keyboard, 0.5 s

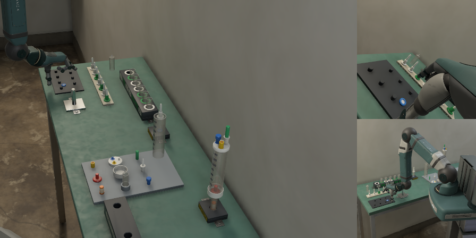R -391 926 1648, 19 95 25, 77 -31 56, 69, tips 15 -11 123, 15 102 125, 6 43 74. Base. Camera 980, 3 56 83, 100 -6 0

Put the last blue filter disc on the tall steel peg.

> d2 f6 w2 k14 q4 j10 x32 thumb 1 24 -12 index 1 -25 -11
